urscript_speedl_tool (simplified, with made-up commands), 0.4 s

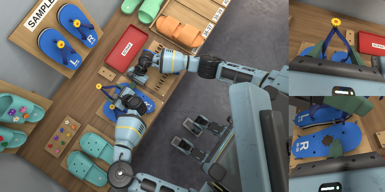R -75 1066 208, -41 67 -62, -83 1 55, 0. L -165 998 181, -66 62 43, 55 0 83, 76. Base. Camera 1101, 0 99 16, 100 0 0

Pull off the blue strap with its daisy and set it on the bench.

right: speedl(in_tool([0.000, 0.000, 0.000, 0.00, 0.00, 0.00]), a=5)
right: rq_move(254)
left: speedl(in_tool([0.080, 0.011, 0.187, -0.01, 0.04, 0.00]), a=5)
left: rq_move(101)
set_base([0.000, 0.000, 0.000])
